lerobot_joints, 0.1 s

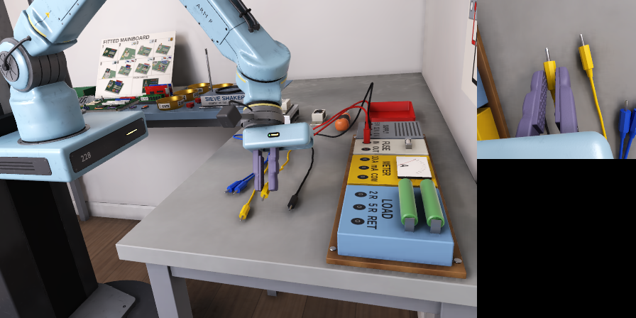R joints 9 55 3 90 -70 48 -63, 643 -174 50, 8 -54 -84, -100 -1 -9, 10. Torso joints 540. Base. Camera 814 -680 296, -35 87 -35, 94 33 -12
{"j1.pos": 8.8, "j2.pos": 55.0, "j3.pos": 2.8, "j4.pos": 89.6, "j5.pos": -69.7, "j6.pos": 48.1, "j7.pos": -62.6, "grip.pos": 14, "t1.pos": 539.6, "forward.pos": 0.0, "left.pos": 0.0, "turn_left.pos": 0.0}

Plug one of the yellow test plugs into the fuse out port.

{"j1.pos": 13.0, "j2.pos": 53.1, "j3.pos": 8.2, "j4.pos": 88.5, "j5.pos": -63.2, "j6.pos": 47.4, "j7.pos": -63.9, "grip.pos": 0, "t1.pos": 539.6, "forward.pos": 0.0, "left.pos": 0.0, "turn_left.pos": 0.0}
